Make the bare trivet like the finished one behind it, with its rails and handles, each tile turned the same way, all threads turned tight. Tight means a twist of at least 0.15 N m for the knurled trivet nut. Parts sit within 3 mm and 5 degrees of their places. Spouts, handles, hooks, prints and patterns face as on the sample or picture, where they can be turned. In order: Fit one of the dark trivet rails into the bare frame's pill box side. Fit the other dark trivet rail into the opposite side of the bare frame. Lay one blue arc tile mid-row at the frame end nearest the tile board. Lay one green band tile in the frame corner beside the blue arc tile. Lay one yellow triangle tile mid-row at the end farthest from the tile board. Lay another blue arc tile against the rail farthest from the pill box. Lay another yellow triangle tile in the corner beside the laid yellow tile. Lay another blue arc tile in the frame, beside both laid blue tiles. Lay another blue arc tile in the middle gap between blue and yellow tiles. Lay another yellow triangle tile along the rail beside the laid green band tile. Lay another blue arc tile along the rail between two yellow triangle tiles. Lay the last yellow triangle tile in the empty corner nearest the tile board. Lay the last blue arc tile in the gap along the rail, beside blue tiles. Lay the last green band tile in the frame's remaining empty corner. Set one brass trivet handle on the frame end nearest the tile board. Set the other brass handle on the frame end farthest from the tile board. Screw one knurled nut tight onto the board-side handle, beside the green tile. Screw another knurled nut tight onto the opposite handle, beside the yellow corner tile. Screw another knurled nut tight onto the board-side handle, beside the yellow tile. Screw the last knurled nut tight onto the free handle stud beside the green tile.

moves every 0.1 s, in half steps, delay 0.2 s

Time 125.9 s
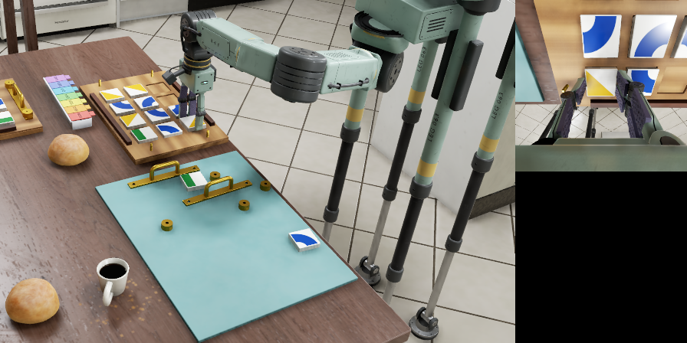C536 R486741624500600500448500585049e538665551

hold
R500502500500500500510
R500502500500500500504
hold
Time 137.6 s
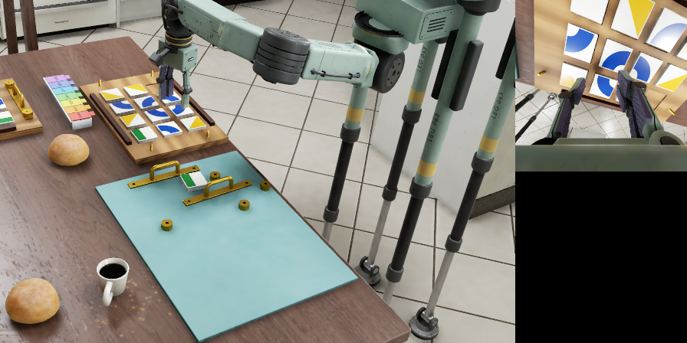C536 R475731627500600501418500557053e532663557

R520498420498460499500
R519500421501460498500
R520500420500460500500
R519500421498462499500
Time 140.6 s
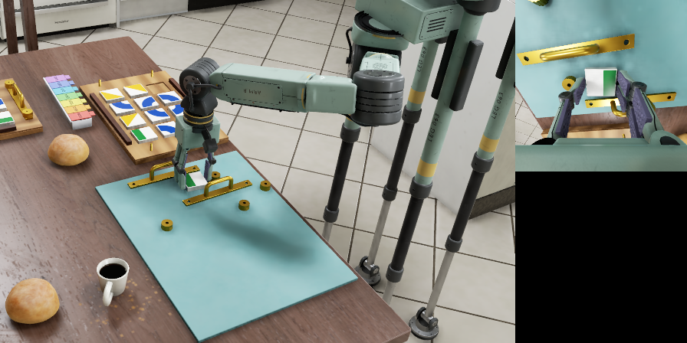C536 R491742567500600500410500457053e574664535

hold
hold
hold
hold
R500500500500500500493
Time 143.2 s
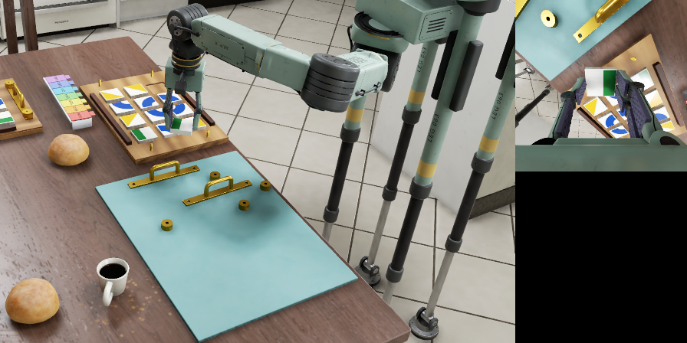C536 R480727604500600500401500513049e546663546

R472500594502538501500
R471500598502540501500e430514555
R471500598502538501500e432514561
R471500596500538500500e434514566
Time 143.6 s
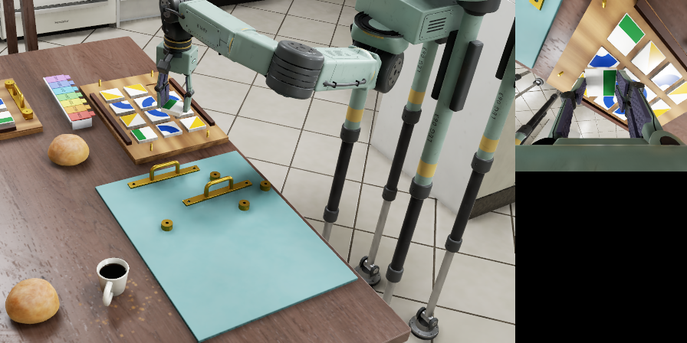C536 R473727626500600500410500544049e530664557

R471500596499538502500e438510572
R471500596501540503500
R471500596502538501500
R474500591502536501500
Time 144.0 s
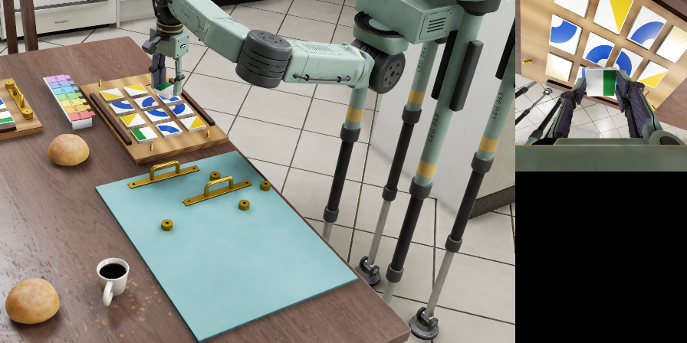C536 R466727646500600500426501567049e517667572

R477506582500534500500
R484526560499526502500
R488544540501518503500
R492546519502510501500
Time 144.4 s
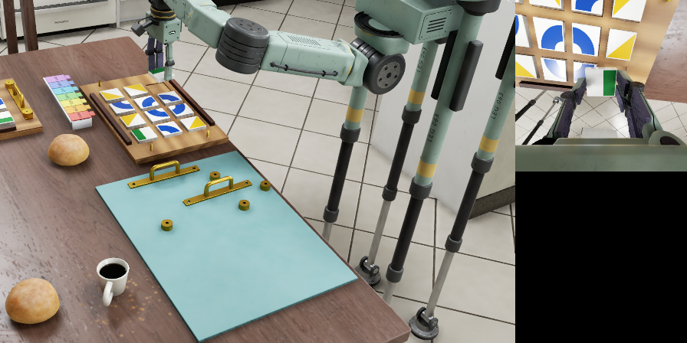C536 R462728662501600500442501581049e508669586

R497536507
R499520502
hold
R501502498
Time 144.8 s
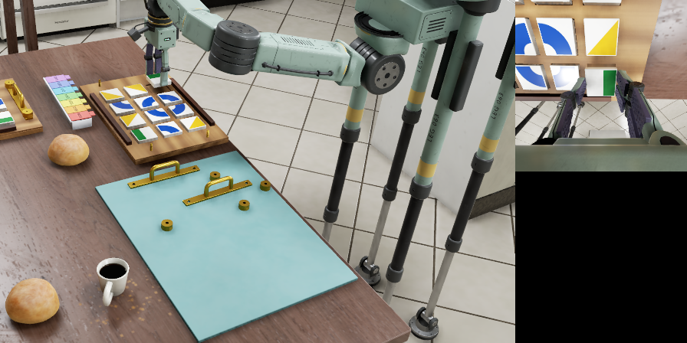C536 R460737666501600500447500585049e506673588

hold
hold
hold
hold
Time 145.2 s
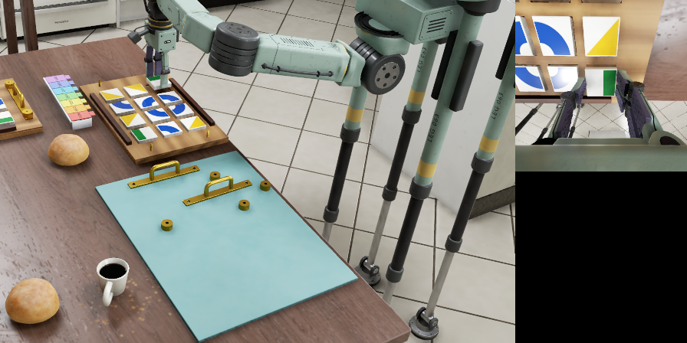C536 R460737666500600500447500585049e506674588

R500502500
R500506500
R500510500
R500512500
R500512500
R500512500
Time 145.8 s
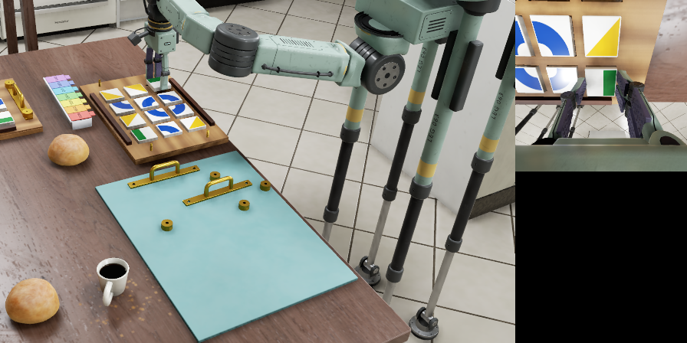C536 R460739666500600500447500585049e506674588

R500510500
hold
hold
R500502500500500500510
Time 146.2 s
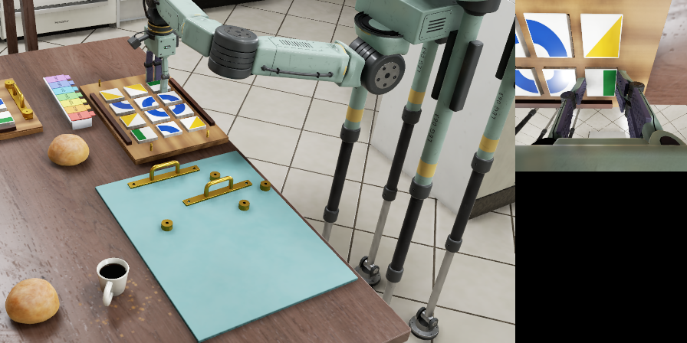C536 R460741666500600500447500585049e506675588

R500502500500500500504
hold
hold
R500496500
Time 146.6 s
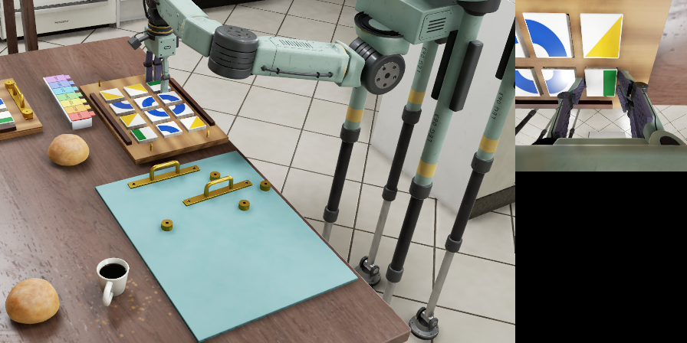C536 R460741666500600500447500585053e506675588

R500486500
R502474494
R508458480
R517452457
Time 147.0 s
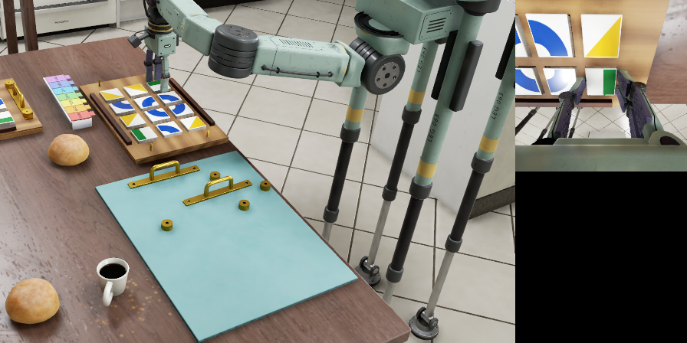C536 R461738665500600500447500585053e506674588

R528454432
R536464411500500500466
R538472401
R541480400e558494416
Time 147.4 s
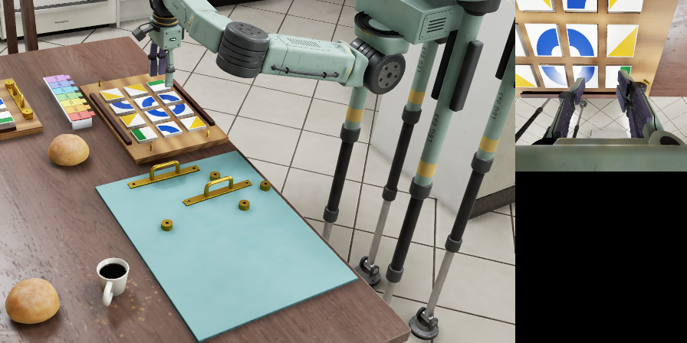C536 R467729650499600500447500585052e514668576

R542484398499498497500e565500416
R543490396
R540494397
R540496397500498500500
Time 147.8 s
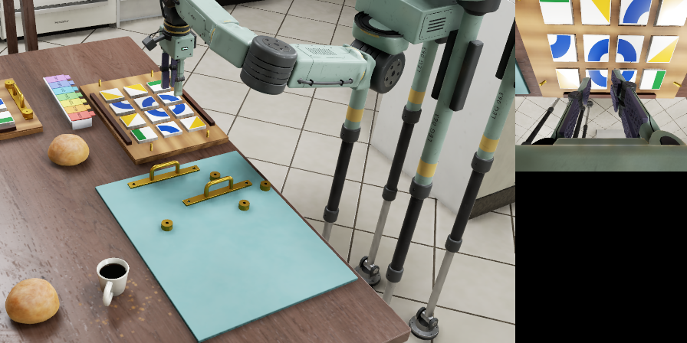C536 R475726632500600500446500584024e527668559

R541498400
R541500400
R542500398
R542502398499498497500e587514451
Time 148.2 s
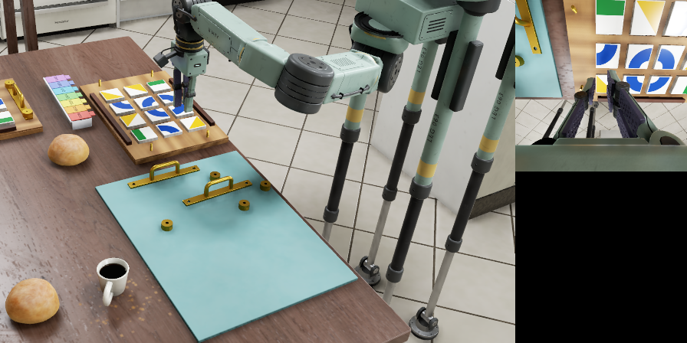C536 R484725611499600500446499584019e545668545

R543502396e589518457
R542502398
R541504396
R540504397498498499500
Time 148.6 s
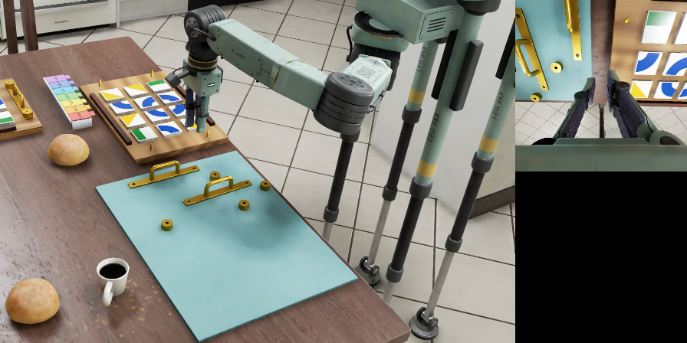C536 R494726588500600500445500584019e564671536

R540506402
R538506407
R533508420
R527510435
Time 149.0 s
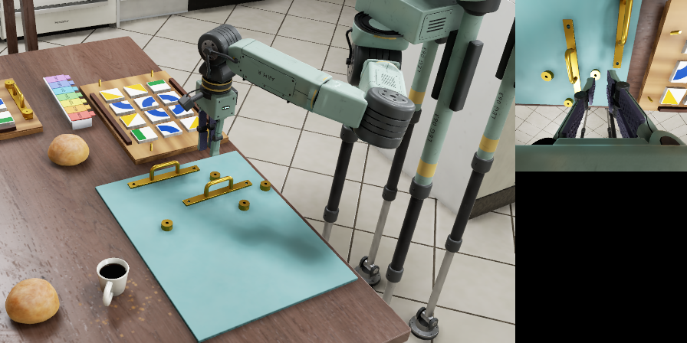C536 R501727570500600500444500583019e582674532

R517514457
R508514475
R502510490
R501504498
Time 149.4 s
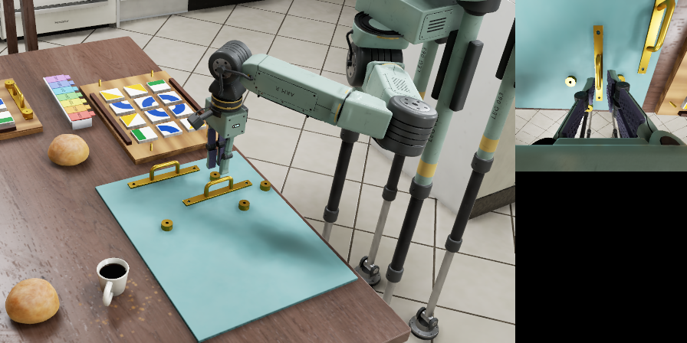C536 R505730560500600500444500583019e590676531

hold
hold
R500508500
R499520502e499518497
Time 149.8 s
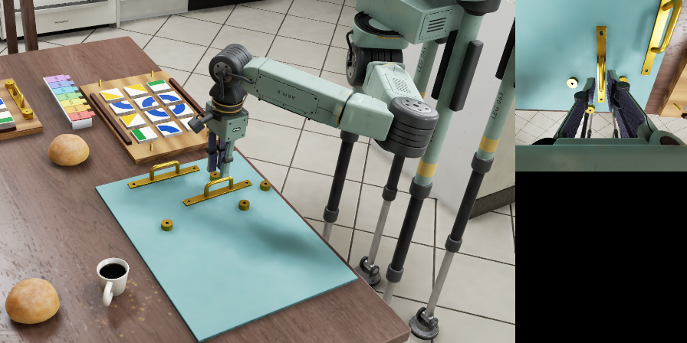C536 R505730560500600500444500583019e591677531

R499532502
R500538500
R500530500
R500520500
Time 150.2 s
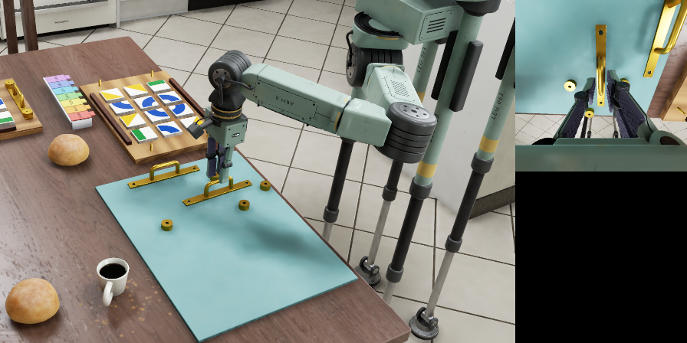C536 R505736560500600500444500583019e590680531

hold
R500504500
hold
R500500500500500500481
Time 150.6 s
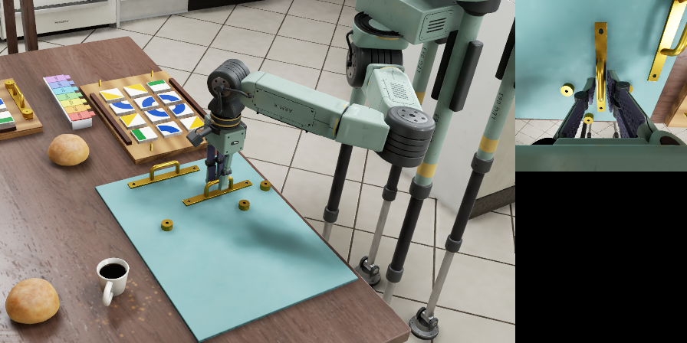C536 R505738560500600500444500583019e590681531

hold
hold
hold
hold
hold
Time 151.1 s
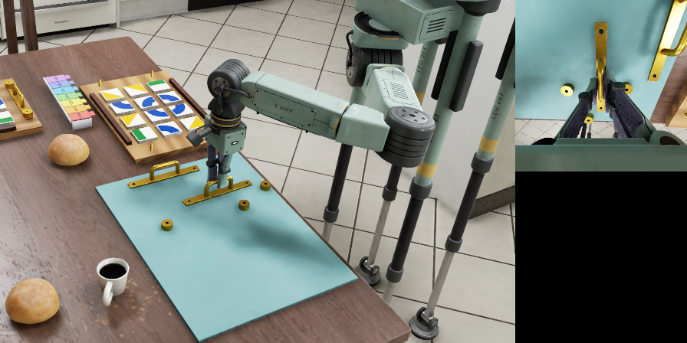C536 R505738560500600500444500583009e590681531

hold
hold
hold
hold
